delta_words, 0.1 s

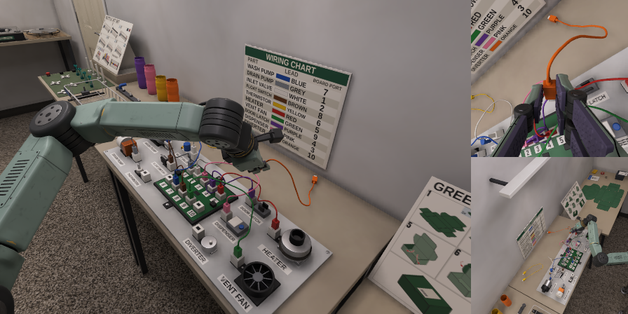R 69 397 553, 35 74 58, 23 53 -82, 15. Base. Camera 1450, 2 57 82, 100 -3 0

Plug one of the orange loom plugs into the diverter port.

R right 0 close 15 B447521500
